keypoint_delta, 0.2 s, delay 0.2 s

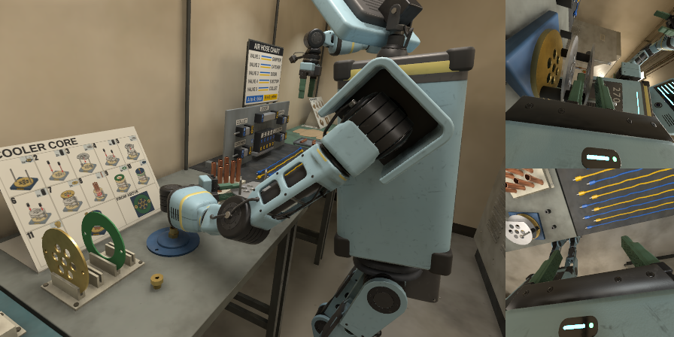R 225 88 1239, 0 100 0, 46 0 89, 110. L -22 388 901, 89 -1 46, -1 -100 0, 21. Base. Camera 493, 3 32 95, 100 -9 0

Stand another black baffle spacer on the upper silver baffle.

R500500500 L497500497499487501499513501 B500500500
